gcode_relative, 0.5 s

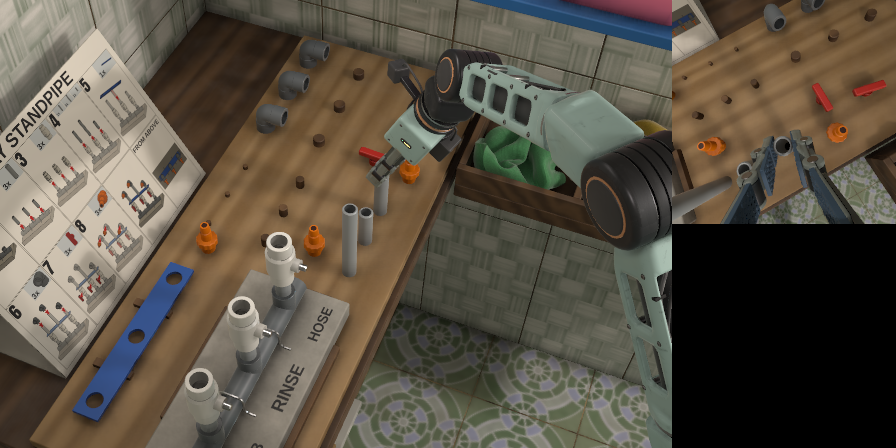R 629 -216 121, 43 1 -90, 3 -100 1, 20. Base. Camera 83 552 1156, 40 -48 -78, -77 -64 0

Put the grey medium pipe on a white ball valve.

G91 G1 X0.8 Y0.7 Z29.9 A0.0 B0.0 C0.0 S0.3
